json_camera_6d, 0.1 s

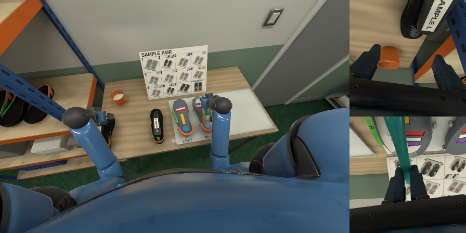R 176 -100 739, -12 -25 96, -96 26 -5, 15. L -382 6 641, -21 1 98, -97 11 -21, 94. Base. Head -10 60. Camera 702, 0 -50 -87
{"right": {"position": [0.176, -0.100, 0.739], "rotation": [0.235, 0.934, 0.270, -0.965, 0.258, -0.051], "gripper": 0.015}, "left": {"position": [-0.382, 0.006, 0.641], "rotation": [0.110, 0.994, 0.016, -0.972, 0.111, -0.209], "gripper": 0.094}, "base": [0.000, 0.000, 0.000], "head": [-0.177, 1.049]}

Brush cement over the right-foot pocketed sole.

{"right": {"position": [0.187, -0.077, 0.728], "rotation": [0.182, 0.951, 0.251, -0.982, 0.188, 0.001], "gripper": 0.000}, "left": {"position": [-0.382, 0.005, 0.641], "rotation": [0.110, 0.994, 0.015, -0.972, 0.111, -0.209], "gripper": 0.094}, "base": [0.000, 0.000, 0.000], "head": [-0.179, 1.048]}
